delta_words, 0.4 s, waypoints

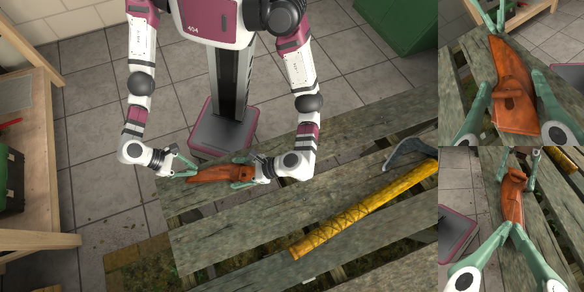R -117 731 233, 77 63 -8, -10 0 -100, 0. L 30 750 228, -80 60 7, 9 0 100, 76. Camera 768, -3 91 40, 100 4 0

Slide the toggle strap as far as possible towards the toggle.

R right 13 down 10 near 2 tipaway 0 open 1 L down 2 away 1 tipaway 0 close 30
